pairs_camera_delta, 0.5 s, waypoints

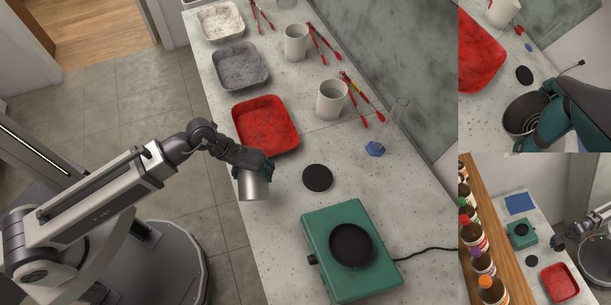R 73 63 863, 17 67 72, 99 -13 -12, 86, tips 15 -6 123, 21 98 121, 4 93 123, -13 91 119, -28 91 103. Camera 903, -14 -50 -85

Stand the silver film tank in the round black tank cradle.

position x=+23 y=+2 z=-53 rotation rx=+14.7 ry=+14.6 rz=+4.8 grip=-15 thumb thumb_x=+0 thumb_y=+47 thumb_z=-4 index index_x=+0 index_y=-23 index_z=+3 middle middle_x=+0 middle_y=-15 middle_z=-1 ring ring_x=+1 ring_y=-5 ring_z=+1 little little_x=+0 little_y=+0 little_z=+0
